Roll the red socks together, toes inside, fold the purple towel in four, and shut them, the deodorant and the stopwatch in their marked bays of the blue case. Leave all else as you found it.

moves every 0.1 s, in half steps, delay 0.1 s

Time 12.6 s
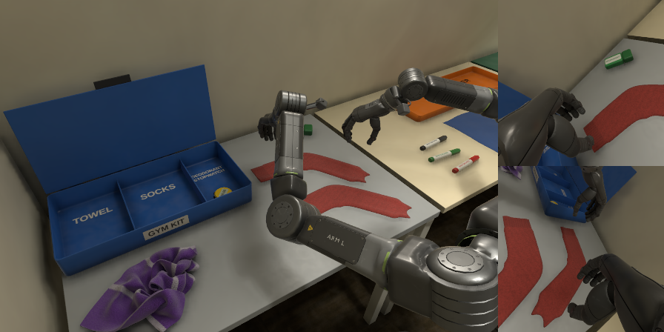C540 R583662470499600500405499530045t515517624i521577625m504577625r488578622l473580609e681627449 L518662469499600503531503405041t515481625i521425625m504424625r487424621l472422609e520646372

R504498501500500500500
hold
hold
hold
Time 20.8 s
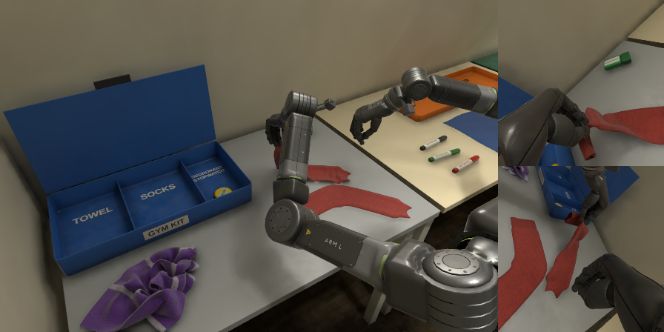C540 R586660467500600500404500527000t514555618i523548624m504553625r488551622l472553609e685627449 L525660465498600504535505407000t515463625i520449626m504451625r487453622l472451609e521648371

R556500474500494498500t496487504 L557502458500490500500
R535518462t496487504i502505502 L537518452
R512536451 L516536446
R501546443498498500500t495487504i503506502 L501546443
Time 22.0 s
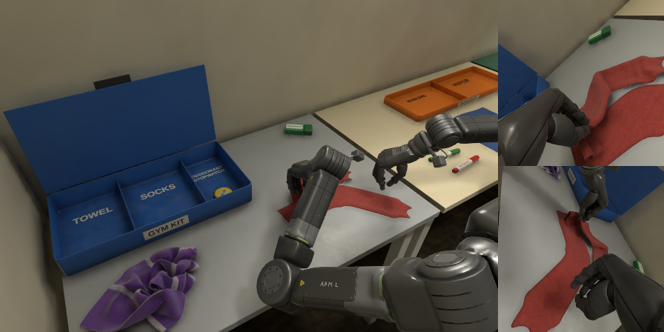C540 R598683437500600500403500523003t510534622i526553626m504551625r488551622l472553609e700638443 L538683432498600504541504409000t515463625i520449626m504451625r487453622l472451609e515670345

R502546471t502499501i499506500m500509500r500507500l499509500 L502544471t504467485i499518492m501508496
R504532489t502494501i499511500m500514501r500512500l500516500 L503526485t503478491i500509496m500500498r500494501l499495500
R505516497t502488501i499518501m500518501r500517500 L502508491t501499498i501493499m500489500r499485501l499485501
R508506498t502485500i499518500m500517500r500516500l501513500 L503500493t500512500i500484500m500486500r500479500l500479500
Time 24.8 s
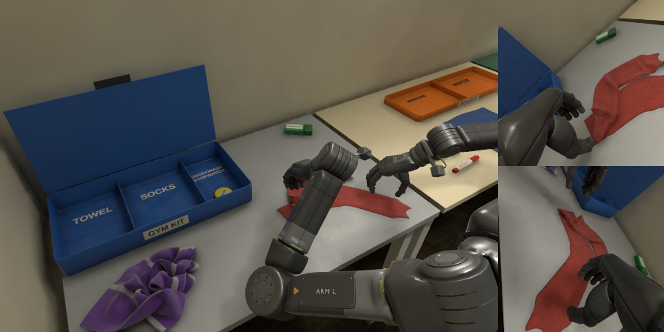C540 R596684436500600500404500527054t515513624i521582626m504583625r488581622l472582609e697639444 L533667417499600503543504410048t515485624i521421626m504421626r488420621l472419609e508664338

R433478562502462502500t500511499i500494499m500496499 L420466426498492500500
R435484564502464502500t500499500i500499500m500498500 L420466426498494500500
R438494566500464500500 L420464426498494500500
R437502564500464500500 L420466426498494498500
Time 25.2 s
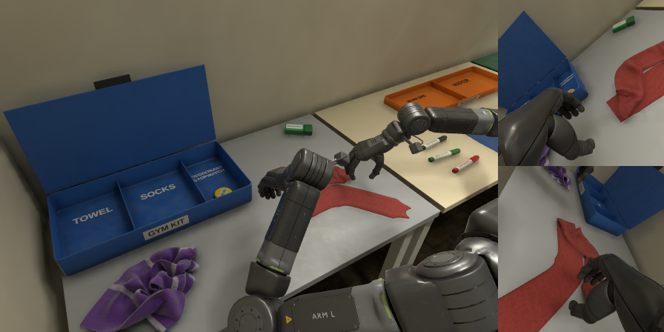C540 R582680450500600500400500501042t515521624i521577625m504579625r488580622l472582609e684637447 L516661402499600502548502412051t515486624i521420625m504420626r488419621l472417609e501658320

R439508563502466502500 L420466426498492498500
R444512558502470502500 L422466428498492498500
R467508537502480502500 L422464428498492500500
R489502515 L427466431498494500500
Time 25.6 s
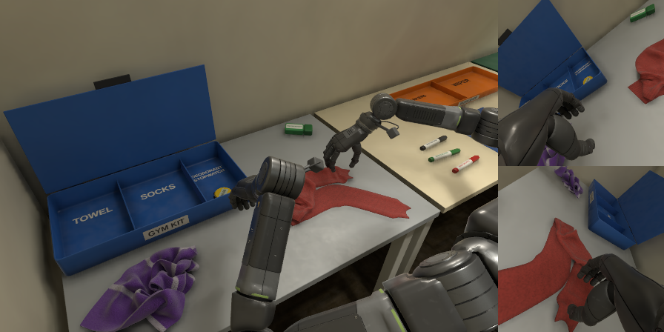C540 R569681462500600499403500477050t515515624i521579626m504579625r488580622l472582609e665638448 L499654387500600501552501415051t515486624i521420625m504420626r488419621l472417609e498649301

L456476456500496500500
L486490482
hold
hold
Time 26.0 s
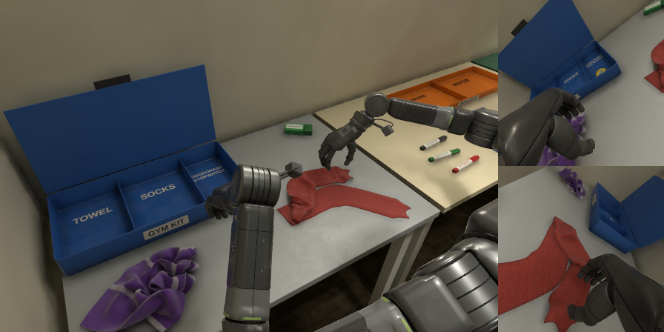C540 R567682464500600500404500473050t515515624i521579626m504579625r488580622l472582609e663638447 L489650377501600501555500416051t515486624i521420625m504420626r488419621l472417609e499645291

L502496500
hold
hold
hold
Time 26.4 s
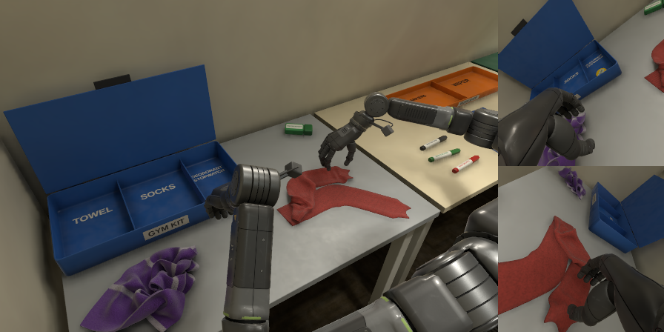C540 R567682464500600500404500473050t515515624i521579626m504579625r488580622l472582609e663638447 L489650377500600501555500416051t515486624i521420625m504420626r488419621l472417609e499645291

hold
R504498501
L504498499
hold
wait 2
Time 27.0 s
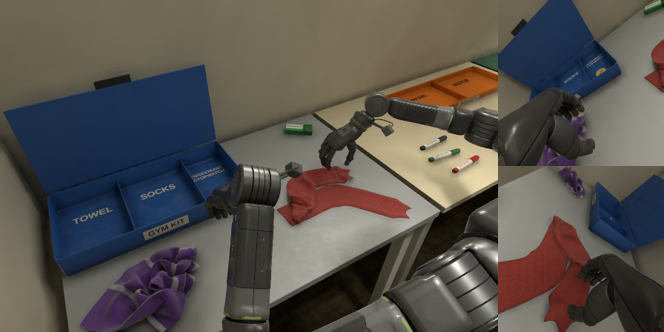C540 R568682465500600500404500473050t515515624i521579626m504579625r488580622l472582609e663638447 L489650377500600501555500416051t515486624i521420625m504420626r488419621l472417609e499645291

R504528501e500508498
R505556503e499520496
R507566503
R502548502t500502500i500497500m500497500r500497500l500498500
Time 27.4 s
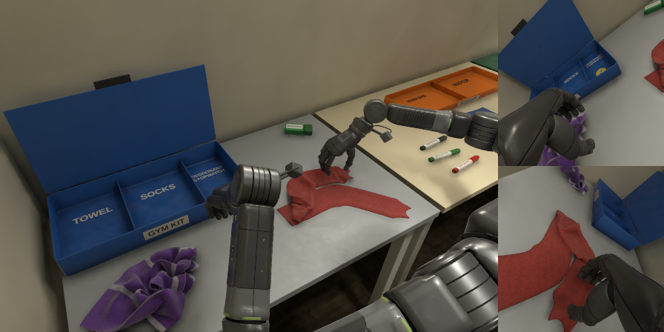C540 R568689465500600500404500473050t515515624i521579626m504579625r488580622l472582609e663640447 L489650377500600501555500416051t515486624i521420625m504420626r488419621l472417609e499645291

R500526500t500504500m500499500 L502496500
Rt500502500i500498500m500498500l500497500
R499502496t500501500i500499500r500495500l500495500
Rt501512499i500493499m500496500r500494500l500494500
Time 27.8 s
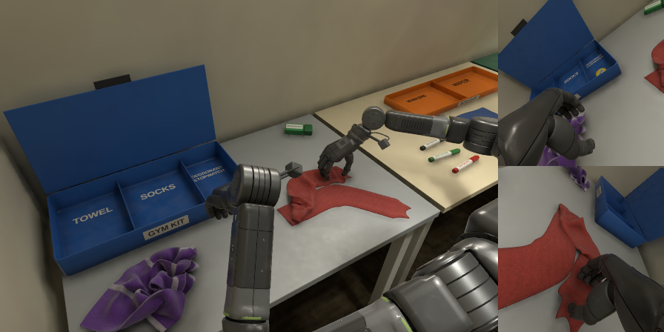C540 R568694465500600500404500473045t515517624i521577626m504577625r488577622l472579609e662643446 L489650377500600501555500416051t515486624i521420625m504420626r488419621l472417609e499645291

R497502496t502524495i499487498m501494499
R498502498t503531491i499483496m501491498r500496499l500497500
R498502498t502524492i500485497m500490498r500495500l500495500
R500500498i500489498m500491499r500493500l500493500
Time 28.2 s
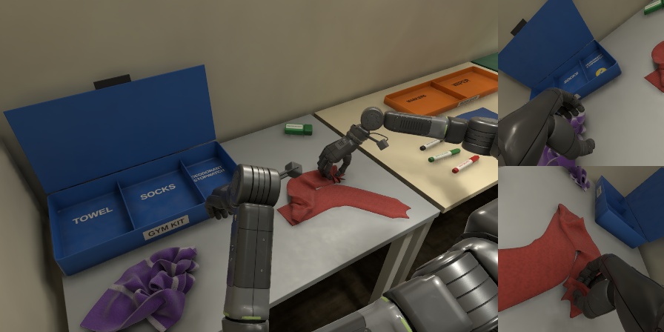C540 R567694465500600500404500473008t517543618i520562623m504569623r488571622l472573609e662644446 L489650377500600500555500416051t515486624i521420625m504420626r488419621l472417609e499645291

R499498496t500507498i500491498m500494499r500493500l500493500
R497498496t500508498i500490498m500495500r500494500l500494500
Rt500509497m500495500r500495500l500495500
R498500498t500510496i499489497r500496500l500496500
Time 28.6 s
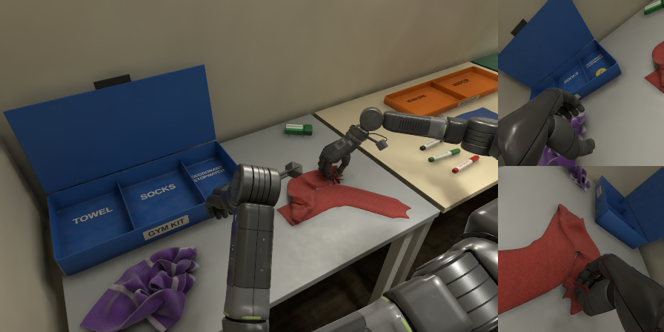C540 R566694464500600500404500473001t517545619i521560624m504561623r488562622l472564609e661644446 L489650377500600501555500416051t515486624i521420625m504420626r488419621l472417609e499645291

R498500498t500512495i499488496m500495499r500496500l500496500
R498500498t501513495i499487496m500495499r500497500
R498500498t501515493i500486495m500495498r500497500l500497500
R498500498t501516493i500485495m500494498r500497500
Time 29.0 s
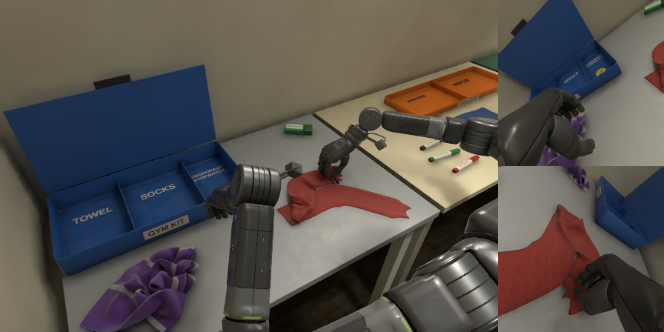C540 R565694464500600500404500473000t517545620i520560625m504559624r488558622l472560609e660644446 L489650377500600501555500416051t515486624i521420625m504420626r488419621l472417609e499645291

R498502498i500484494l501498500
R497502496
R497502496t501517492m501494498r500498500l500498500
Ri498484494
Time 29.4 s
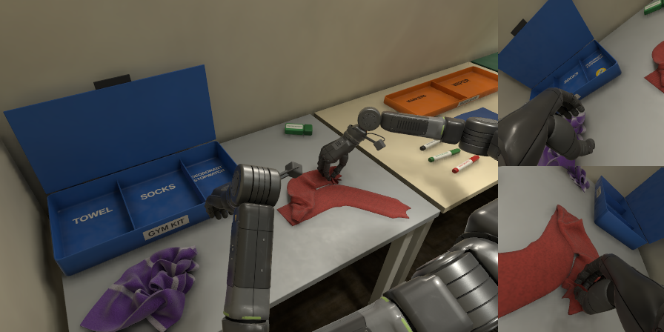C540 R564694464500600500404500473000t518545620i522559625m504558624r488555622l473557609e659644446 L489650377500600501555500416051t515486624i521420625m504420626r488419621l472417609e499645291

R500502498t501518492
Ri498483494m500493498l500499500
Rm500493497r500499500
R502498500t501519491i499482493l500499500
R500480498i499482493m500493497r500498500l500498500
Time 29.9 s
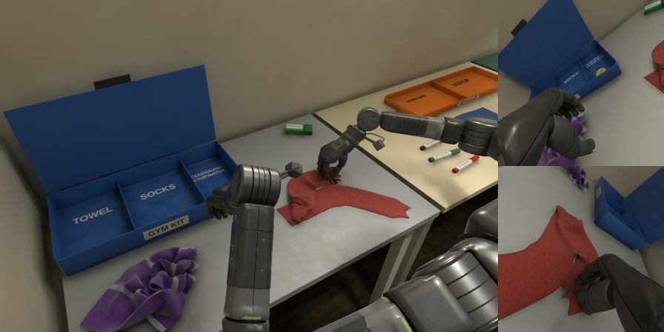C540 R564694464500600500404500473000t517545621i521559626m504557625r488554622l472556609e658644446 L489650377500600501555500416051t515486624i521420625m504420626r488419621l472417609e499645291

R496460499
R491444498t502520490i499481493
R493444497500500500500m501492497
R495462497
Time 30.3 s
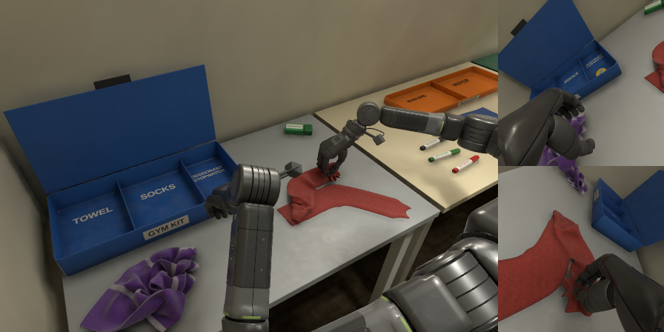C540 R563688464500600500404500473000t517545621i521559626m504556625r488552622l472554609e658641446 L489650378500600501555500416051t515486624i521420625m504420626r488419621l472417609e499645291

Rt502521490i499480492r500499500l500499500
R502498500
Rm500492496
hold
Rt502522489
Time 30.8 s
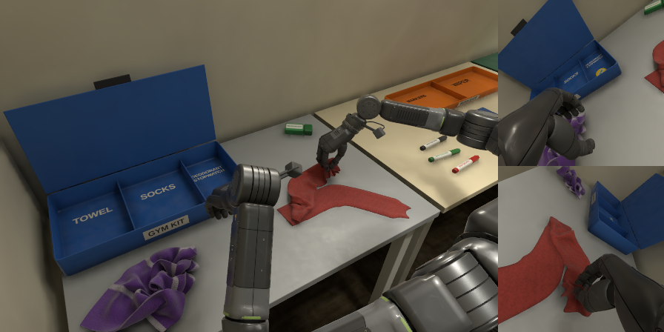C540 R562683464500600500404500473000t517545622i520559626m504556625r488551622l472553609e657639447 L489650377500600501555500416051t515486624i521420625m504420626r488419621l472417609e499645291

R504494497500502500500i500479492r500499500
R503466485500514502500e518480507
R504432471501526504500l501499500e533462512
R505410462501534504500
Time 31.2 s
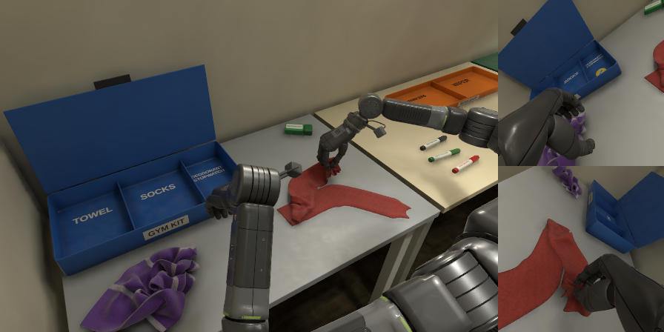C540 R562679462500600500402500479000t517545622i522559626m503556625r488550622l472553609e658637447 L489650378500600500555500416051t515486624i521420625m504420626r488419621l472417609e499645291

R506408460499536504500m501491496
R506412460499538504500
R510418459499538504500
R526442456499536504500
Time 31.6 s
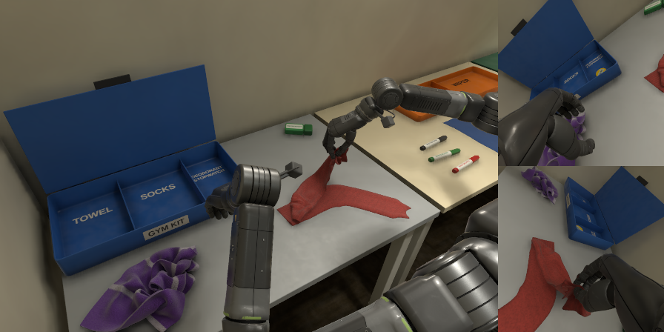C540 R563661454497600501400497505000t517545622i523558626m503555625r488550622l473552609e665628449 L489650377500600501555500416051t515486624i521420625m504420626r488419621l472417609e499645291

R544474454499532504500e544478503
R559514460498524500500
R563540467498518500500
R561554469498512498500
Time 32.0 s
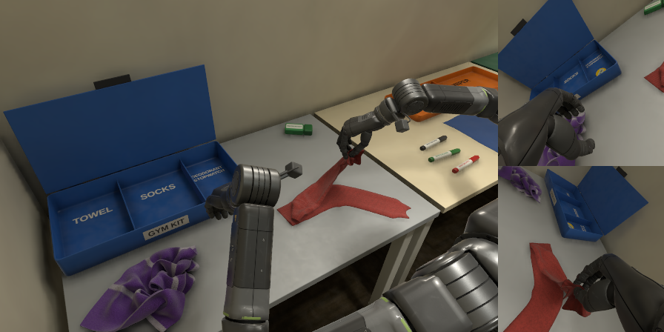C540 R571659445495600502403495525000t517545622i523558626m503555625r488550622l473552609e673623450 L489650377500600501555500416051t515486624i521420625m504420626r488419621l472417609e499645291

R561560469500508498500
R557560468499506496500
R555560469499504496500
R555562471497502495500
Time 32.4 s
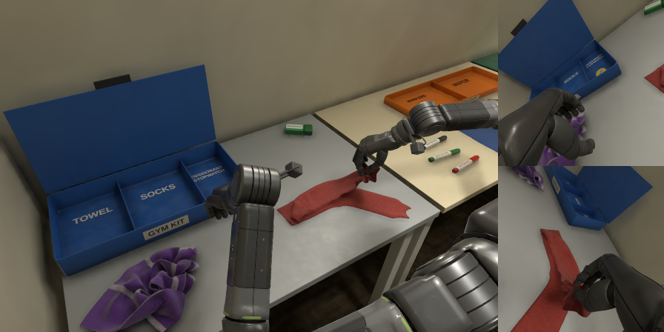C540 R583671439496600501405496531000t517545622i523558626m503555625r488550622l473552609e684629449 L489650377500600501555500416051t515486624i521420625m504420626r488419621l472417609e499645291

R555562471497502495500e544522487
R552560473499502496500
R546558476500502498500
R539554480500502498500
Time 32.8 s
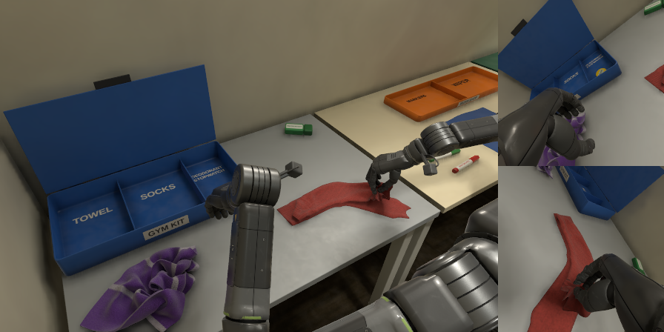C540 R594684434499600500405499532000t517545622i523558626m503555625r488550622l473552609e693634446 L489650377500600501555500416051t515486624i521420625m504420626r488419621l472417609e499645291

R532548485m501492496
R521534492t500512494i498489495m501499498r499507501l498506502
R513520495t498487502i498508500m500515501r499516501l497519503
R507506496t498468503i499520499m500526500r500527500l499528501
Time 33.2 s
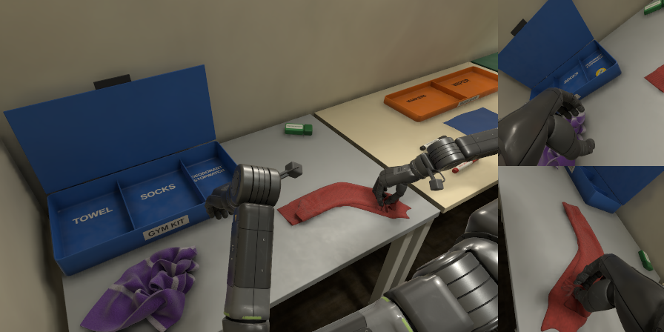C540 R599693431500600500406500533000t517545621i522559626m504557625r487554623l472556610e699639443 L489650377500600501555500416051t515486624i521420625m504420626r488419621l472417609e499645291

R507502496t499464503i499519500r501527499
R508498498t499468500i500522498m501517499
R508500498t500479498i499516498m501510499l502508498
R506498499t500487498i500513498m500507500
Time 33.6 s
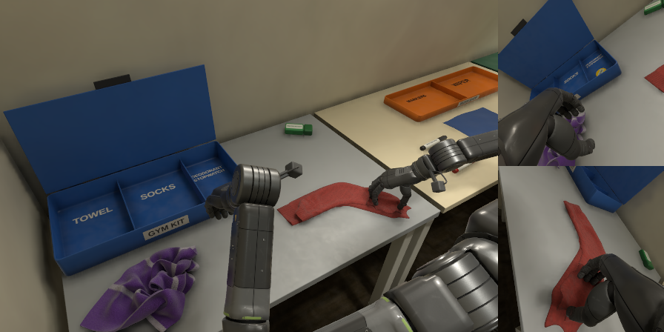C540 R601693431500600500406500533060t515508624i521583625m504583625r488583622l471581611e700640443 L489650377500600501555500416051t515486624i521420625m504420626r488419621l472417609e499645291

R505498497t500497499i500501500m500502500r500499500l501503499
R508498498t500513501i500491501m500497500r500495500l500496500
R508498498t501526500i500484501m500493500
R508498498t502534497i500481499m500490499
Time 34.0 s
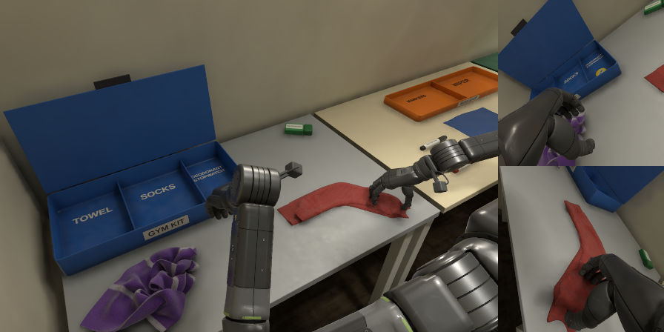C540 R601693430500600500406500533062t515508624i521584625m504585625r488581622l473583609e701640442 L489650377500600501555500416051t515486624i521420625m504420626r488419621l472417609e499645291

R507498496m500491499r500496500l500497500
R507500496t500511498i500490499m500491500r500491500l500492500
R507498496t499499500m500492500r500489500l500489500
R505486497t499494502i500498501r500490500l500490500
